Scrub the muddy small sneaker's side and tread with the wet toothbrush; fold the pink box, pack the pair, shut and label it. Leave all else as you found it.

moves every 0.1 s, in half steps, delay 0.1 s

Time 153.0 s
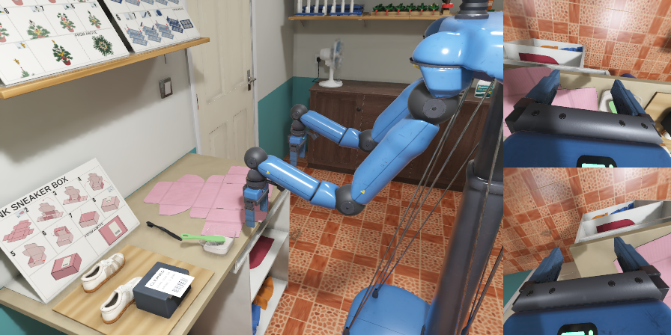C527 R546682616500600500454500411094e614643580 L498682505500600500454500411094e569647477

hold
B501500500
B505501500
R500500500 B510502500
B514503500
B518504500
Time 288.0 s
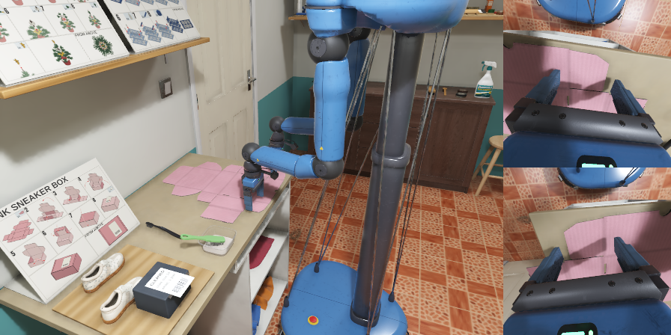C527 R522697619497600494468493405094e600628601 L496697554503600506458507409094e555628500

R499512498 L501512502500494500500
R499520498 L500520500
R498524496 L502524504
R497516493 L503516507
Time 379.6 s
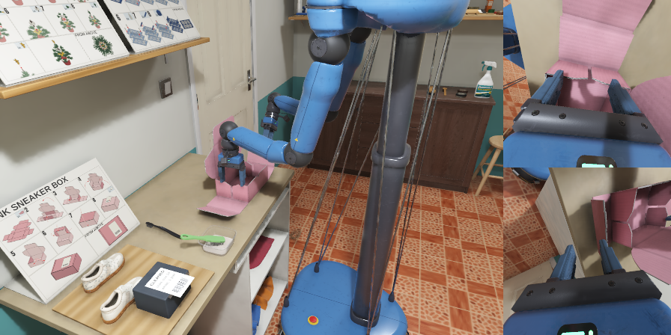C527 R511679652476582448465443426045e577624621 L473682569500600500408500540083e534626518

R482556467455500521500
R475536452462502518500
R472516443471502514500
R473508440480500509500
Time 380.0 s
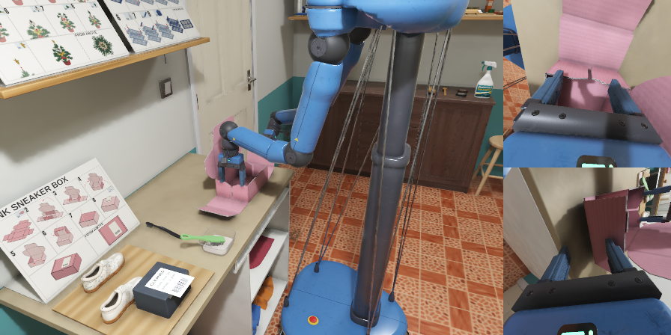C527 R507689644465557426475418448065e572621631 L473682569500600499408500540083e534626518

R475502445489500505500
R477498455494500502500
R479496461
R480488463502500499500
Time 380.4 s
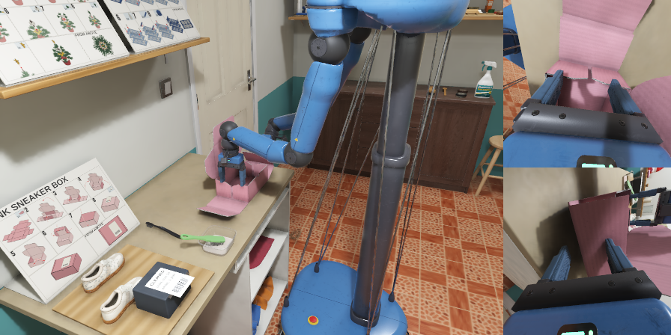C527 R502689633463550421478413455065e571621628 L473682569500600499408501540083e534626518

R480478463506500498500
R484476468509500496500
R487478475512500493500
R492486486508500494500
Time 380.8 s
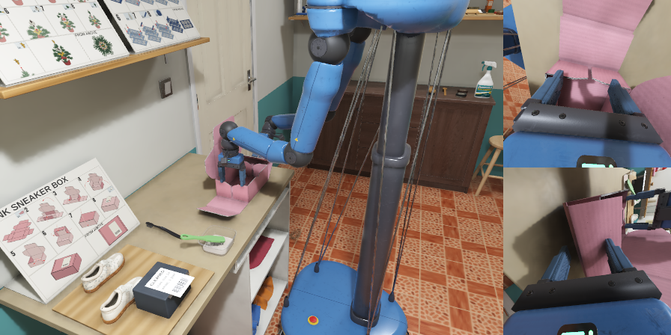C527 R498684625464555424476416450065e574624621 L473682569500600499408501540083e534626518

hold
hold
R491498489513500495500
R485492474525500487494
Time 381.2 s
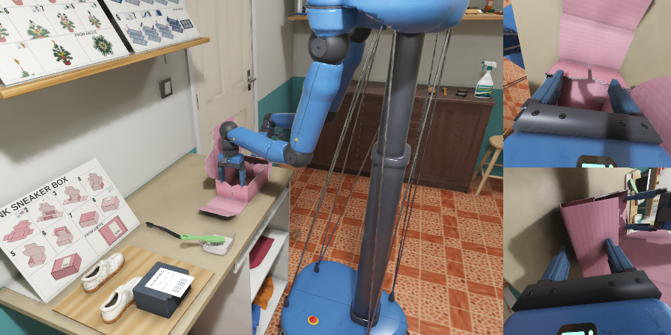C527 R498683624466559427474419447065e576625618 L473682569500600499408501540083e534626518

R484492468531500485500
R485496469531500485490
R484502472531500485500
R485504474531498485497
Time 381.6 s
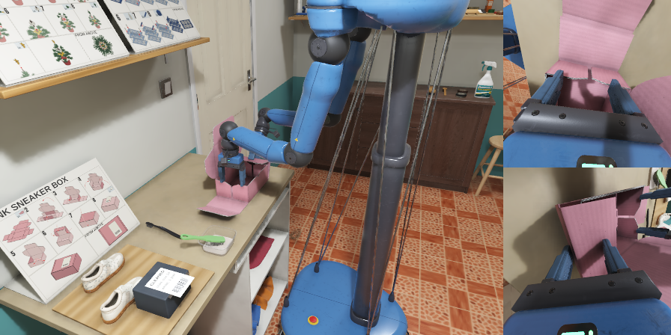C527 R494681617473578443466437430055e579626612 L473682569500600499408501540083e534626518

R487506479529500488500
R489508483524500490500
R494506490513500495500
hold
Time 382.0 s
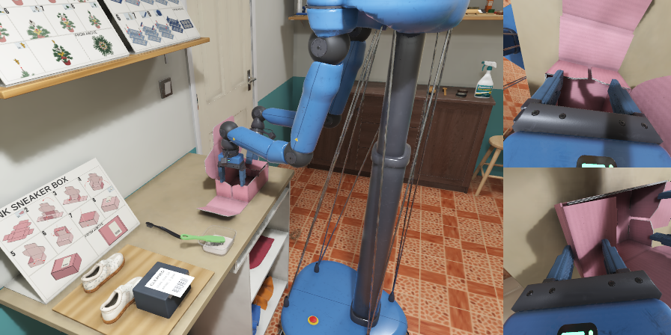C527 R492682613481590460462456419053e578626609 L473682569500600499408501540083e534626518

R498502501
hold
R498504501504500498493
R497512503518502501500
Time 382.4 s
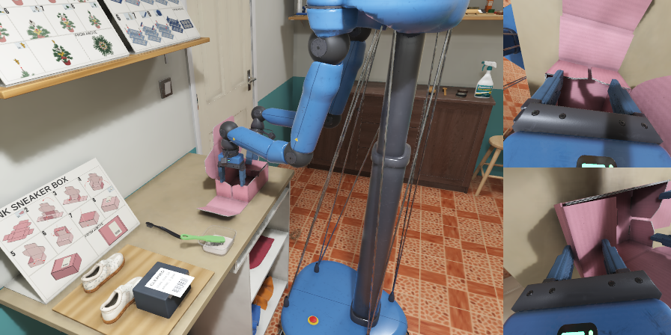C527 R492682613481590460462456419053e578626608 L473682569500600499408501540083e534626518

R493520505535502505490
R493520505539502510500
R490514506537504510488
R490514506535506511500
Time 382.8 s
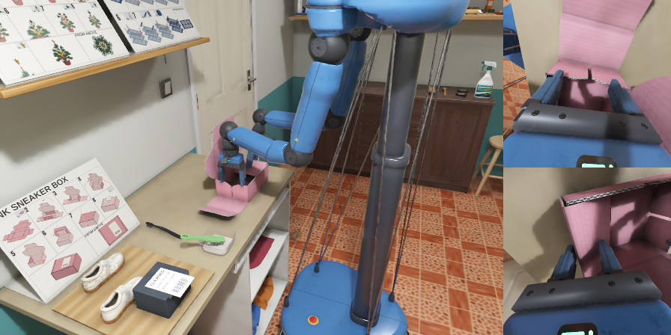C527 R492686614476596484461475411041e582627605 L473682569500600499408500540083e534626518

R488516507533506512497
R487516505533506512500
R486514504532508510500
R491508504520506507500
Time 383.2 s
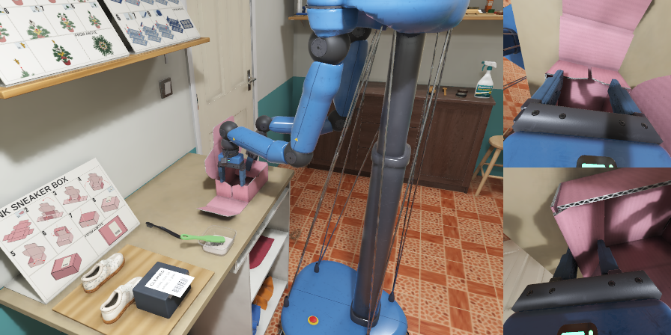C527 R489689615468594510458496409038e587628603 L473682569500600499408501540083e533626518

hold
hold
R497520499
R497534499
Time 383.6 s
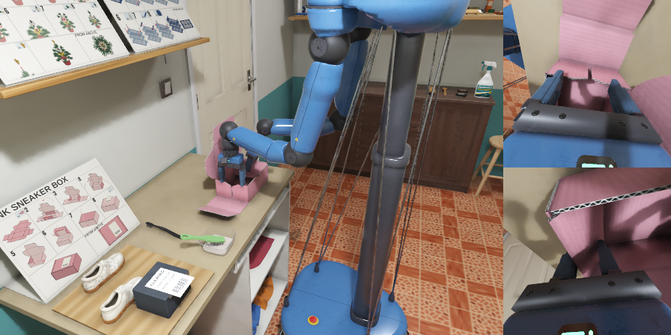C527 R489689615466593516457500410039e588628602 L473682569500600499408501540083e533626518

R497542499
R498538501499500498490
R502526504
R504514509499500498479
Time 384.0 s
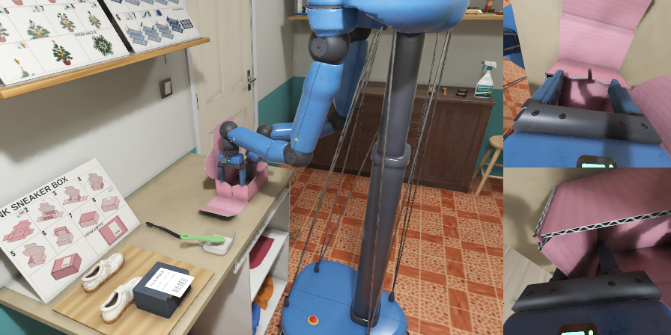C527 R489696615466593516457500410039e587628602 L473682569500600499408501540083e533626518

R505508513
R505506511500500500490
R501506508500500500490
R501504508
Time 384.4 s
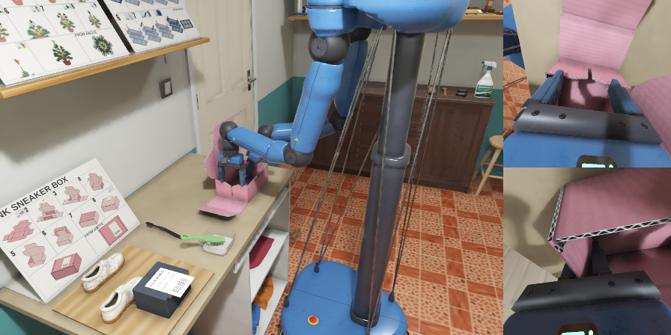C527 R490697617466593516457499410021e588628603 L473682569500600499409501540083e533626518

R501504508
hold
hold
R500502504502500499492
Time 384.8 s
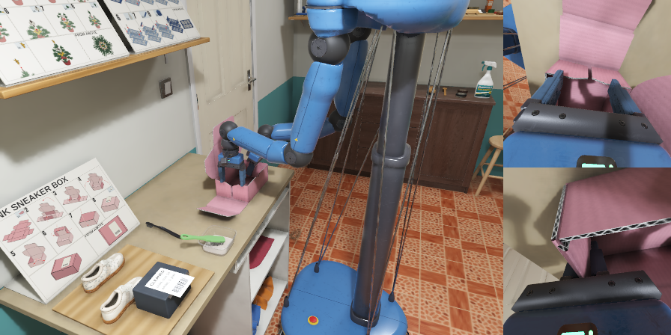C527 R490697617466593516457499410016e588628603 L473682569501600500408501540083e533626518

R500502504
R500502504
hold
R500502504500500500493
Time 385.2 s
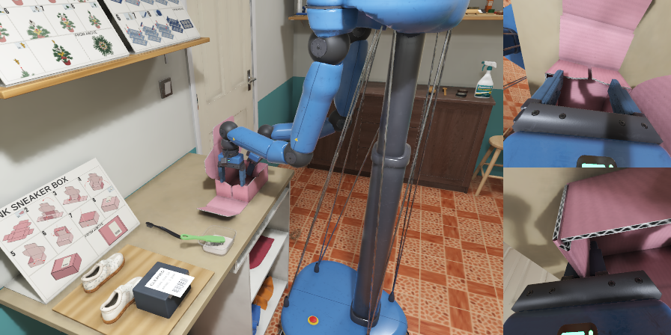C527 R490697618466593516457500410014e588628603 L473682569501600499408501540083e534626518

hold
hold
hold
hold
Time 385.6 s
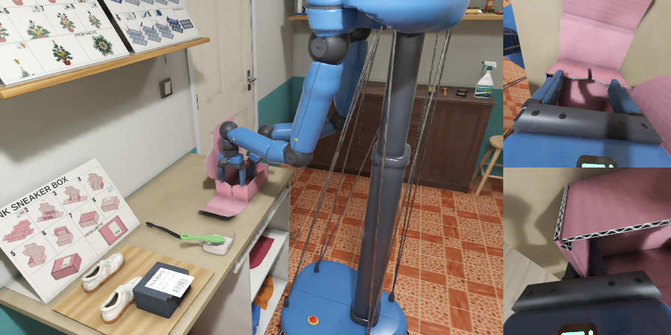C527 R490697618466593516457500410013e588628603 L473682569501600499408501540083e534626518

hold
hold
hold
hold
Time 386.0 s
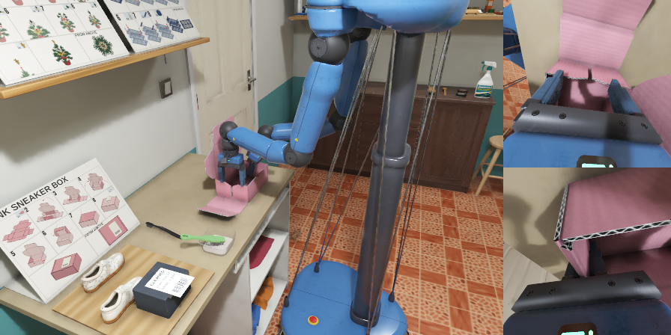C527 R490697618466593516457500410013e588628603 L473682569501600499408501540083e534626518

R499510503500502500507
R499518503
R499526503
R500532504
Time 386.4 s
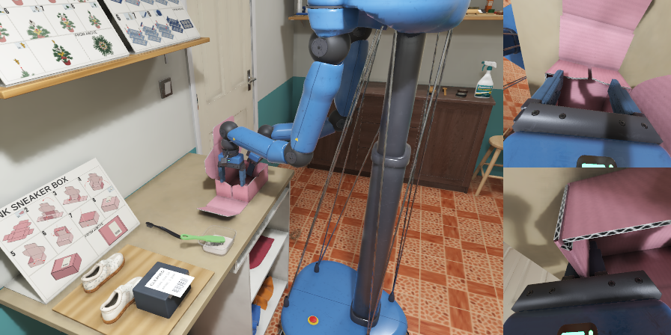C527 R490697618466593516457500410014e588628603 L473682569500600499409500540083e533626518

R502530504499500498507
hold
hold
R499526503
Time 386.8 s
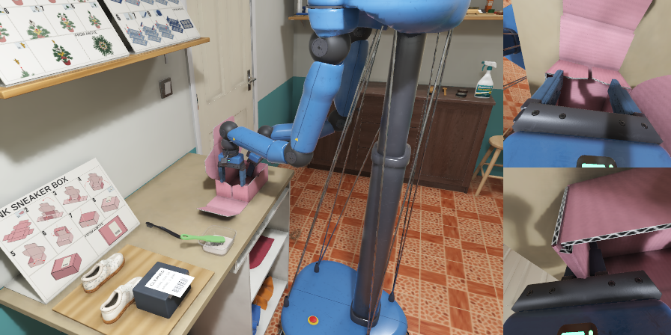C527 R490698618467593516457500410014e587628603 L473682569501600499409501540083e533625518

R499524503501500502500
hold
hold
R497516503501500502490 L500492500
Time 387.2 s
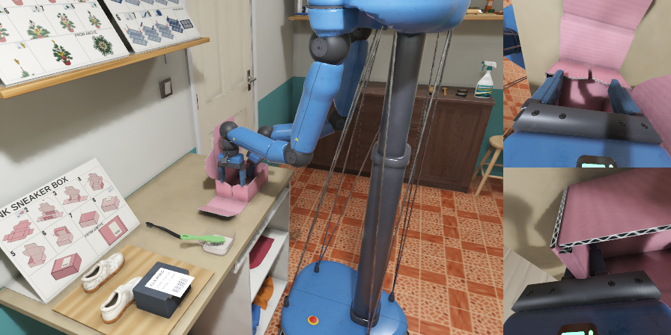C527 R490698618467593516457500410014e587628603 L473682569501600499409501540083e533626518

R496510502501498502500 L498472496503494501466
R494508502 L491458478513472501500
L488460455522448500460
L481476439522436495460
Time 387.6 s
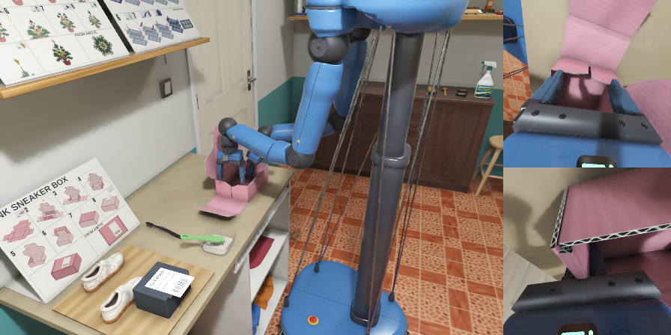C527 R490698618467593515458500409013e587628603 L472675565500600506403498526083e535626516

L472494429517434489460
L468506429513432484460
L467512431511432480460
L465520432511436476460
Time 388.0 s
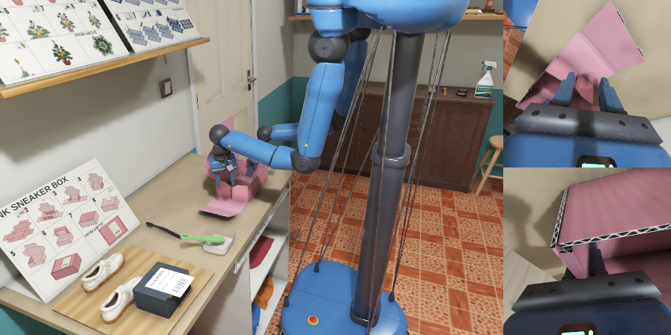C527 R490698618467593515458500409013e587628603 L466674550503598519404508475043e538627509

L462526436511438474460
L460528441509438470460
L461530443509438466460
L460530445509440464465
